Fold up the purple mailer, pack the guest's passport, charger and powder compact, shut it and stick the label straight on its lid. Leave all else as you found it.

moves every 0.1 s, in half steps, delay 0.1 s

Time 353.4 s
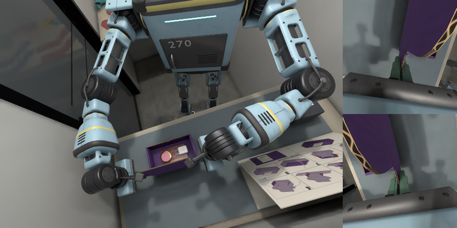C564 R444666254525597506524500403003e415614327 L504665267475597493476500597002e583619311

R499500502500516500500 L499500502500484500508
R500500506500530500500e465504515 L498500506500468500500
R499500508500538500500 L497500508500462500500
R499500508501538498500 L497500509500462500500
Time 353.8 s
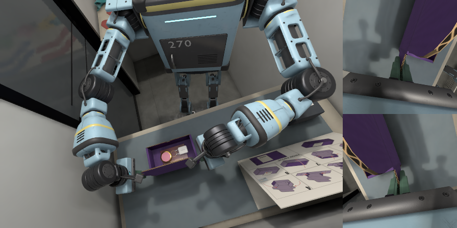C564 R444666255525597501505500400003e409615329 L503665268477597488458501591002e583620311

R501500509501538498500 L497500509502462501500
R501500509500540500500 L495500507502462501500
R499500508500540500500 L494500506500460500500
R502500507500538500500 L494500506500460500500
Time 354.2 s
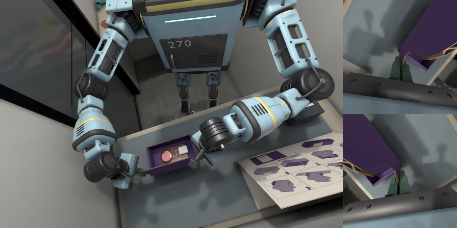C564 R444666257525597494480499402003e404617332 L503665270480597483437500577003e583621312

R502500507500538500500 L494500506500462500500
R504500508500538500500 L494500506502462501500e488496498
R504500508503538499500 L494500506502462501500
R504500508503540499500 L494500504500462500500
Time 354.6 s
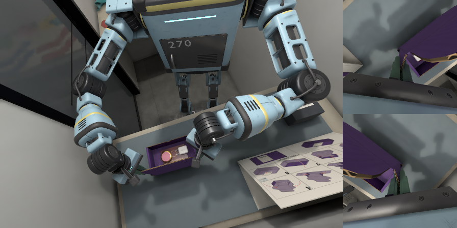C564 R445666259523597487453499412003e399619335 L501665271485596478417500556003e581621311

R504500508500540500500 L492502504500460500500
R504500506500538500500e487498506 L492500504500460500500
R506500506503538499500 L492500504500462500500
R506500506502540501500 L493500502500462500500
